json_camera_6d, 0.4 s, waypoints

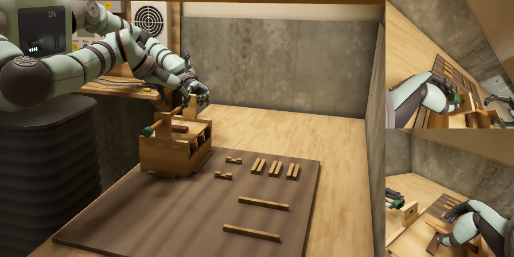R -46 -68 1071, 15 70 70, 94 12 -32, 33, tips 13 16 105, 20 62 105, 6 62 105. L 5 -93 1211, -28 36 -89, -88 -47 8, 14, tips 11 -26 105, 20 -51 105, 5 -54 105. Base. Camera 1272, 0 -94 -33
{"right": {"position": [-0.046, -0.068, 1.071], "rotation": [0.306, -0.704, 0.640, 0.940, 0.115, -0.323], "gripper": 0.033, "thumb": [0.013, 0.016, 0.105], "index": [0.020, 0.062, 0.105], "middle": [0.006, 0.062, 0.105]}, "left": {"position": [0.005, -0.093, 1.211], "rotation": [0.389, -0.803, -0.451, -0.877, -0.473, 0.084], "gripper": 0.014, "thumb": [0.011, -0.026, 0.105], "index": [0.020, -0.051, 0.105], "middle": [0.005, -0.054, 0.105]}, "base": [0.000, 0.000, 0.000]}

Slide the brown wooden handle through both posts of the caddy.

{"right": {"position": [-0.046, -0.048, 1.078], "rotation": [0.302, -0.691, 0.657, 0.942, 0.114, -0.314], "gripper": 0.016, "thumb": [0.013, 0.026, 0.105], "index": [0.020, 0.053, 0.105], "middle": [0.006, 0.053, 0.105]}, "left": {"position": [0.005, -0.093, 1.211], "rotation": [0.388, -0.803, -0.453, -0.878, -0.472, 0.084], "gripper": 0.000, "thumb": [0.013, -0.041, 0.100], "index": [0.018, -0.044, 0.103], "middle": [0.005, -0.047, 0.102]}, "base": [0.000, 0.000, 0.000]}
